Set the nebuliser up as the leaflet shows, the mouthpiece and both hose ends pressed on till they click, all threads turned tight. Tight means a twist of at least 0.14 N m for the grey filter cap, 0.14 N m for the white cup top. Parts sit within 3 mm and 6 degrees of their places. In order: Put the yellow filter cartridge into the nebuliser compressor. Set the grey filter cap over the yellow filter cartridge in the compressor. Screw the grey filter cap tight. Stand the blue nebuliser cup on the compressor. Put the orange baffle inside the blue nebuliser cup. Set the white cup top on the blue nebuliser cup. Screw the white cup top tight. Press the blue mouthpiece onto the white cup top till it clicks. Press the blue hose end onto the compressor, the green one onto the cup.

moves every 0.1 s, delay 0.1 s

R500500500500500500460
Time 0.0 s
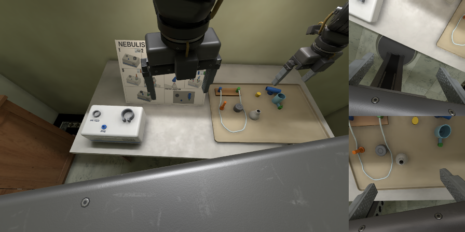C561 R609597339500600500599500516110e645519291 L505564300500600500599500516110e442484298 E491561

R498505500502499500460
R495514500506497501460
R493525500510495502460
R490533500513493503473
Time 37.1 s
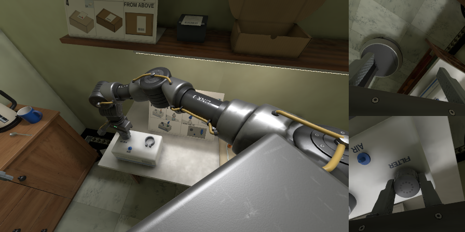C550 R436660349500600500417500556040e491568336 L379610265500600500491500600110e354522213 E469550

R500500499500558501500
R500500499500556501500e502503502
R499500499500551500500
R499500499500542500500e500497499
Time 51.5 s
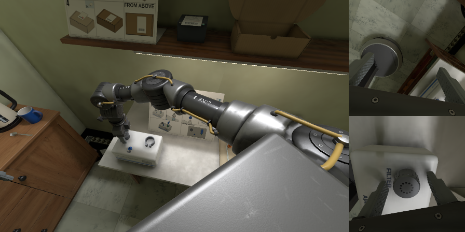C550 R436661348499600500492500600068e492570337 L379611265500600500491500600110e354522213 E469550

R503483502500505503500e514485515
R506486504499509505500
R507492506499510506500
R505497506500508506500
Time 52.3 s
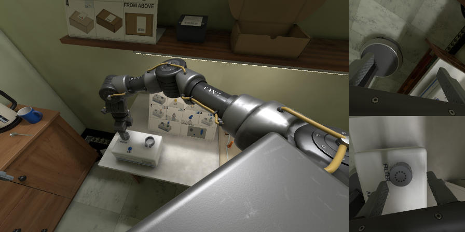C550 R438655350490600501506500600068e502567346 L379611265500600500491500600110e354522213 E469550

hold
B500500496
B500500484
B500500466
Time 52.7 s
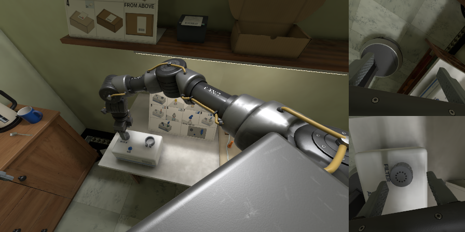C550 R438655350490600501506500600068e503567346 L379611265500600500491500600110e354522214 E469550

R502500502 L501500502 B500500449
B500500439
L503499503 B500500434
R502500500 B500500434
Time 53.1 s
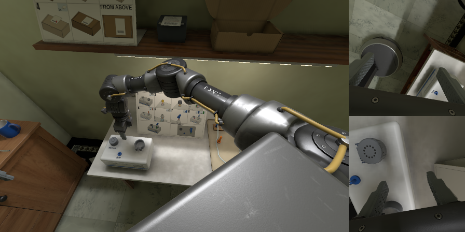C550 R439655351490600501506500600068e502567346 L379611266501600500491500600110e354522213 E469550

R501499499500501500500 B500500439
B500500451
B500500465
R498500499 L499500499 B500500484
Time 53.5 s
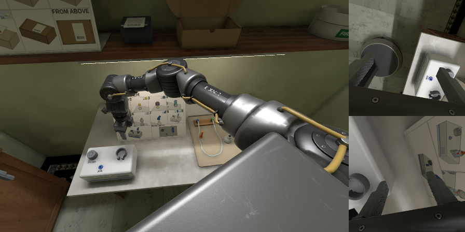C550 R438655351490600501507500600068e503567346 L379611265500600500491500600110e353522215 E469550

R498500498
R498500497500499500500 L498500497
hold
R500500500
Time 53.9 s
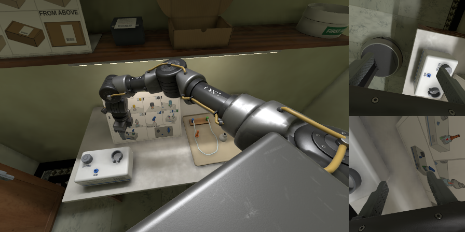C550 R438655350490600501506500600068e502567346 L379611265500600500491500600110e354522213 E469550

hold
hold
hold
hold
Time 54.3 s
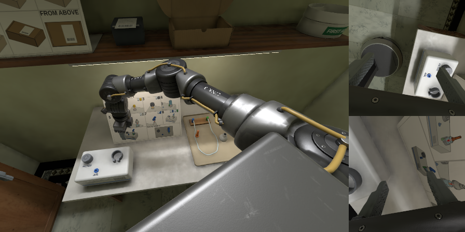C550 R438655350490600500506500600068e502567345 L379611265500600500491500600110e353522213 E469550

R508500501500499500500
R518502504500497500500
R529503506500496500500
R535504507500495500500
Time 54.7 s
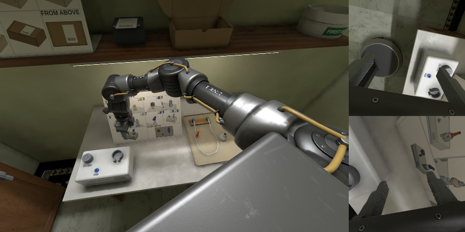C550 R443656351490600500504500600068e508567350 L379611265501600500491500600110e354522213 E469550

R543504507500495501500
R550506507500494501500
R558507507500494501500
R563508507500493501500e562501518
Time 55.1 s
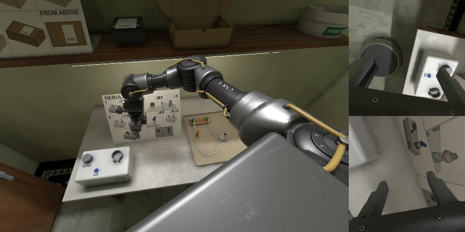C550 R460657354489599500496499600068e528569358 L379611265501600500491500600110e354522213 E469550

R567507506499493501500e567498515
R568506505499492501500
R569504505499491501500
R568501504500490500500
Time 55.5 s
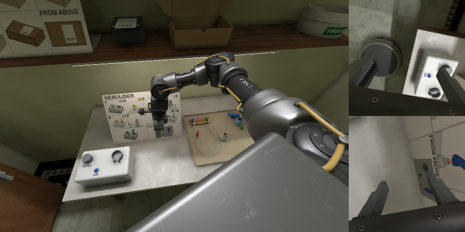C550 R486660356487599499486500599068e554568362 L379610265501600500491500600110e354522213 E469550

R568498504500489499500
R569496505500488499500
R569494505500486499500e561485489
R569493506500486499500
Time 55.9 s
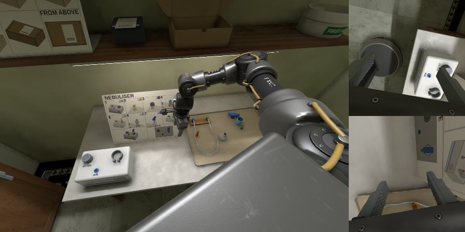C550 R510659358488599497473499596068e574566360 L379610265501600500491500600110e354522213 E469550

R568494508500486499500
R568496510500486498500
R567498513500487498500
R567501516500488499500
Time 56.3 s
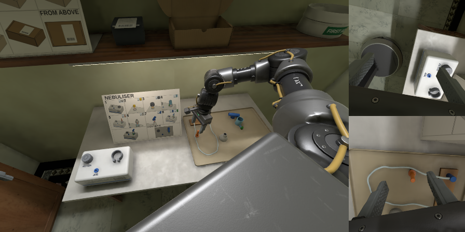C550 R540657361490599495453500588068e602561350 L379610265500600500491500600110e353522213 E469550

R567504519500489499500
R565506521501489499500
R564507524501490499500e524495482
R563509525501490499500e517496487
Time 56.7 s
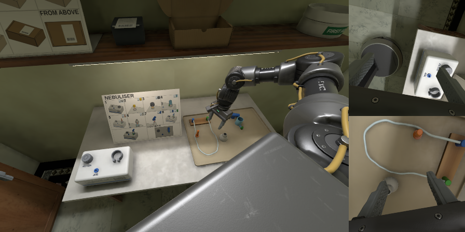C550 R567659369492600494440500580068e616559341 L379610265500600500491500600110e353522213 E469550

R558510526500491500500
R554511524500492500500
R549510523501493500500
R544510520501494499500
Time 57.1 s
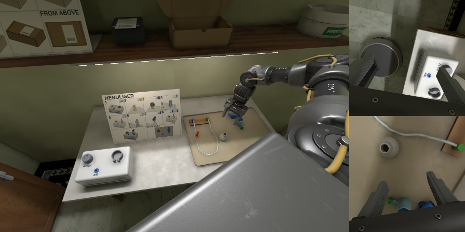C550 R587662377493599493432500573068e619559339 L379611265500600500491500600110e353522213 E469550

R538510518501495499500
R534511515500495499500
R528511512500496500500
R522511510501497500500
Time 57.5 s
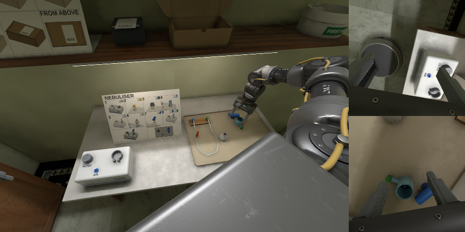C550 R605667385494600493426500567068e616562340 L379611265500600500491500600110e353522213 E469550

R516510507501498499500
R509510505
R504506502
hold
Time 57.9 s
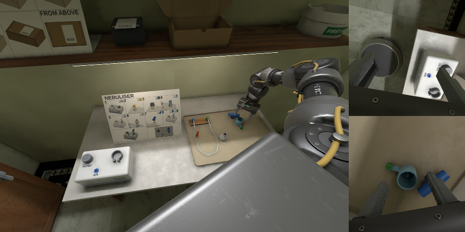C550 R610671387494600493424500565068e614565342 L379611265500600500491500600110e353522213 E469550

R500500500
hold
hold
R500507500
R500514500500499500500
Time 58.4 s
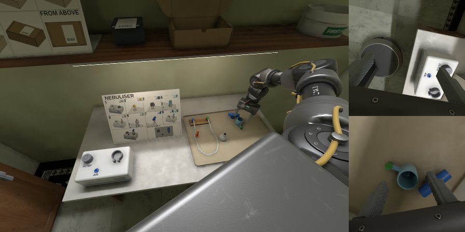C550 R610672388494600493424500565068e613565342 L379611265500600500491500600110e353522213 E469550

R500518500
R500516501
R501513501
R500511501
